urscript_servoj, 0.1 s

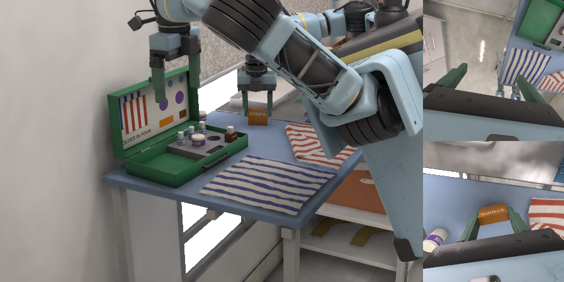R joints 123 40 -107 83 -82 80 -71, 575 -271 40, -1 -1 -100, -92 -38 1, 59. L joints -1 135 42 103 130 -88 39, 442 300 288, 0 0 -100, 0 -100 0, 110. Torso joints 422. Base. Camera -302 1310 668, 51 -78 -37, -84 -54 -4
servoj([2.1442, 0.7049, -1.8685, 1.4517, -1.4399, 1.3921, -1.2470]) # right
rq_move(119) # right
servoj([-0.0123, 2.3519, 0.7361, 1.8013, 2.2685, -1.5303, 0.6737]) # left
rq_move(0) # left
set_torso([0.422])
set_base([0.000, 0.000, 0.0000])

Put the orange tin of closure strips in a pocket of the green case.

servoj([2.1653, 0.7075, -1.8577, 1.4568, -1.4289, 1.4179, -1.2457]) # right
rq_move(126) # right
servoj([-0.0116, 2.3511, 0.7360, 1.8023, 2.2684, -1.5304, 0.6740]) # left
